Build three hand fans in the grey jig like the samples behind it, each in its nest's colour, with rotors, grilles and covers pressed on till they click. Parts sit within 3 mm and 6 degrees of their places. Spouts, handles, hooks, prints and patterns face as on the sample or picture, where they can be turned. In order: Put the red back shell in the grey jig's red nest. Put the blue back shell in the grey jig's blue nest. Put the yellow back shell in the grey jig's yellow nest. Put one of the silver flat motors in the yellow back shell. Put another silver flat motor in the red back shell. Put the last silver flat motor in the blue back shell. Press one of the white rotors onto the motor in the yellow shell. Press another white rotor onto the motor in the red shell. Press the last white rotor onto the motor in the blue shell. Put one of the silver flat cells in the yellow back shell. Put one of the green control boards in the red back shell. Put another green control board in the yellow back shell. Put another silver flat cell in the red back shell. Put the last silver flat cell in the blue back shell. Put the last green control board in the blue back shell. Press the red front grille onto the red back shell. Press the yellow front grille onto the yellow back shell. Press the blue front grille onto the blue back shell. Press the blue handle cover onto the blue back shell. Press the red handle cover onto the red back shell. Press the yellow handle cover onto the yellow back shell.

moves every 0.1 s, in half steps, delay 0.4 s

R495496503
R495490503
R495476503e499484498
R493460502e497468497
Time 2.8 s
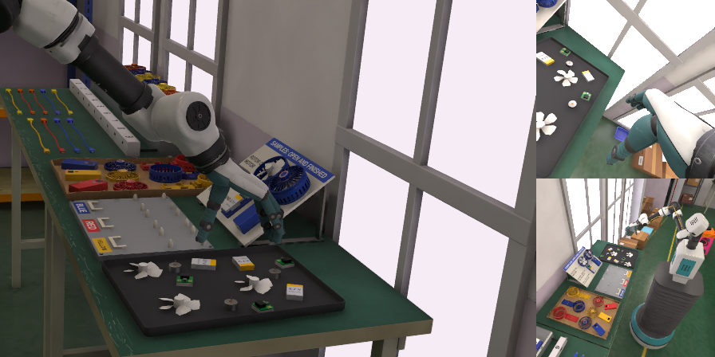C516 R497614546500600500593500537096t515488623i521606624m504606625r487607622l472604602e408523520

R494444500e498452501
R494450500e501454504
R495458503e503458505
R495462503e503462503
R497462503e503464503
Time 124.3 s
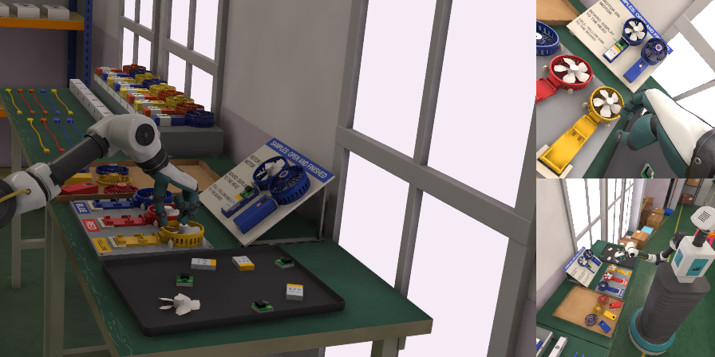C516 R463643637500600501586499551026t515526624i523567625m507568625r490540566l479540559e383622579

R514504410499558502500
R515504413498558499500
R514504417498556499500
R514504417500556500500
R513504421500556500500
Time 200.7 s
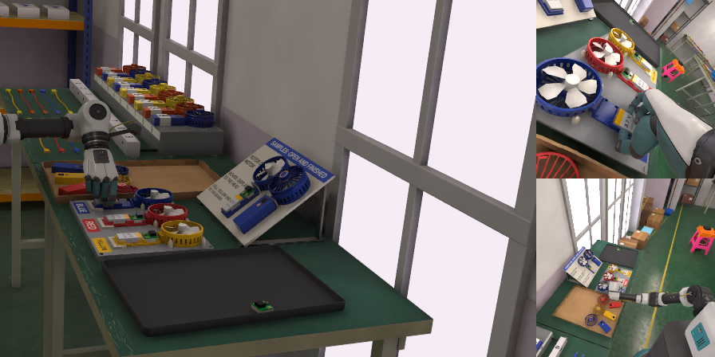C516 R416660698500600500539500408016t516525607i517567607m507545563r490543556l478541551e330611692

R498480499t500498499i499503500m500498507r500499504
R498480499m500499507r500497504
R498486499m500500505r500499505
Rl501500502
hold
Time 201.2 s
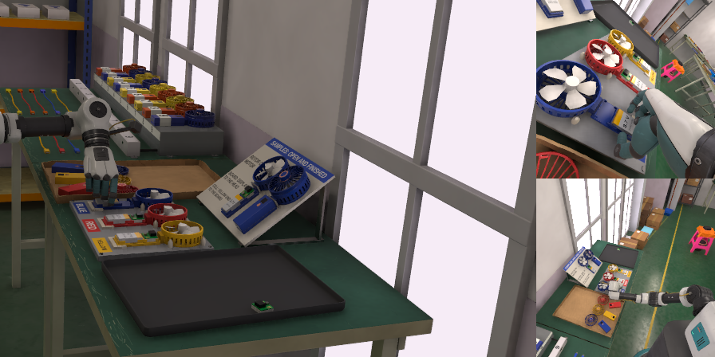C516 R416658698500600500539500408026t516518607i517574608m507544567r490541559l478540553e330611692

Rm500500501r500500502
Rl500500502
R498486501t501504500i501495500l500500503
R499470502498496499500l500500502
R512458509498488499500t500504500i500495500
R530458520500478500500t500502500i500497500
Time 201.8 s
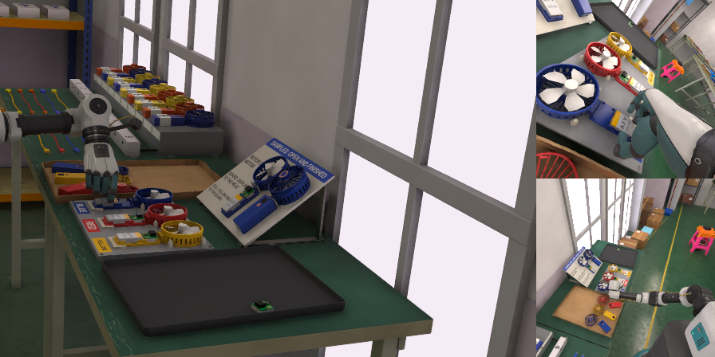C516 R416656698500600500540500408025t516519606i516574608m507543574r490540565l479539557e330611691

R537468524500474500500
R528484520500476500500
R515492512500484500500t500501499i501497499m500500499r500501499l500500499
Rt500502500i500500501m499500500r500501500l501500500
R498496501501498498500t500501500i500498500
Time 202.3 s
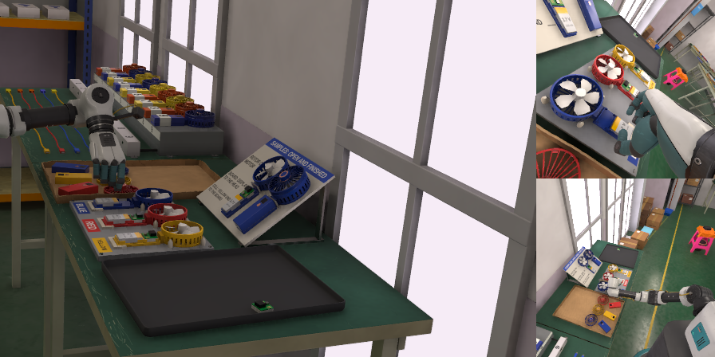C516 R420649700500600500549500413018t517524606i517569608m507543574r490540566l479539559e332609692

Rt500501501i499501501m500500501r500500501l500500501
Ri500501500
hold
B500497500
B501493499
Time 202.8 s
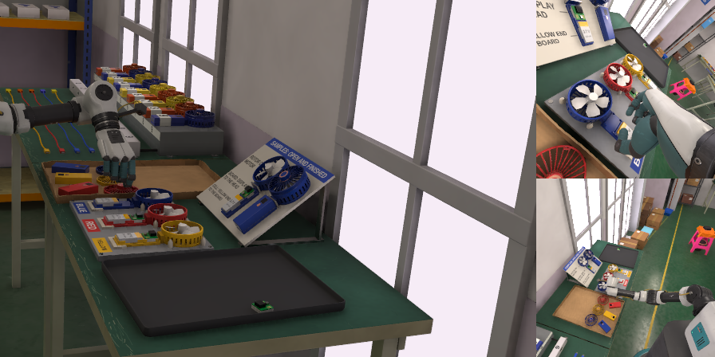C516 R424648702500600500557500418015t517525606i517567608m506543574r490541566l479539559e334608693

B501488497
B501483496
B501477495
B502472495
B503468494
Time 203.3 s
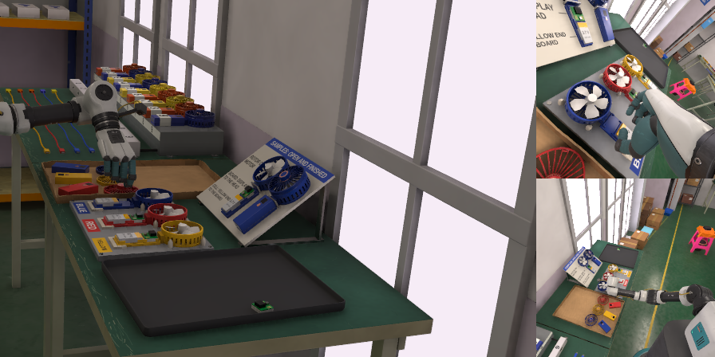C516 R425648701501600500557499418015t517526607i517568608m506543574r490540566l479539560e334608692

B503464493
B503460491
R498496501 B503456491
B503453491
B503451490
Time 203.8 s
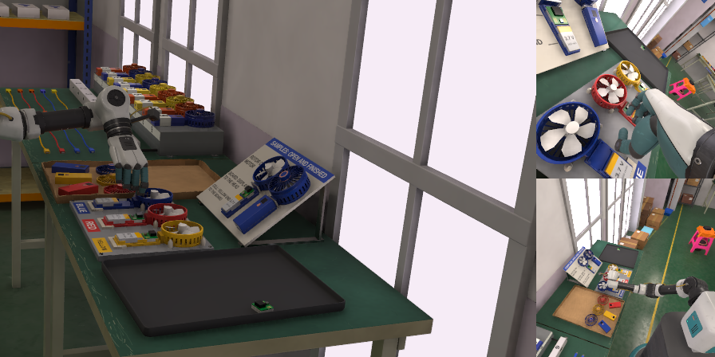C516 R435648688501600500555500417015t517526607i517568608m506543574r490540566l479539560e343608682

B503448489
B504447489
B504444489
B504444489
B504444489
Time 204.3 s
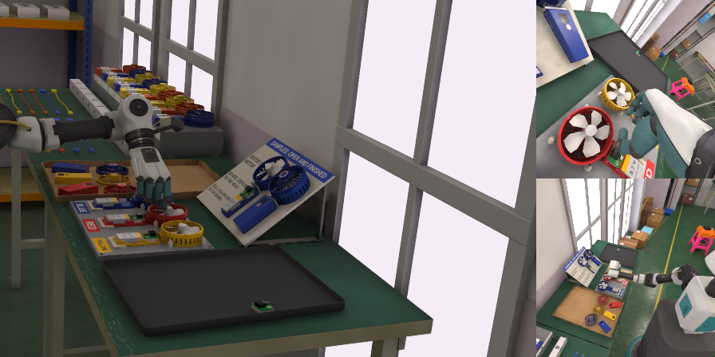C516 R451648665500600500552500415015t517526607i517568608m506543574r490540566l479539560e359608663

B504444488
B503445488
B503445489
B504446490
B504449490
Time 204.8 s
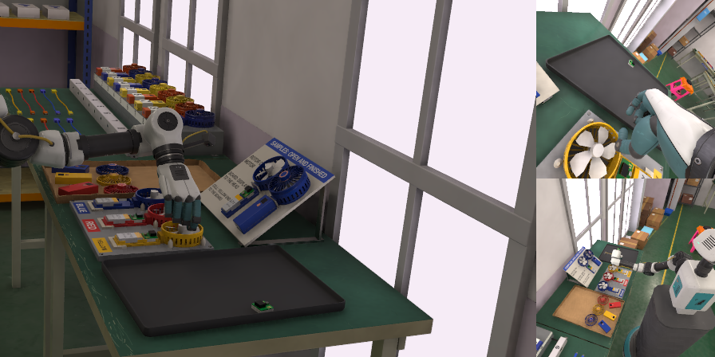C516 R470648636500600500549500413015t517526607i517568608m506543574r490540566l479539560e378608638

B503450490
B503454490
B503457491
B503461492
B503465493
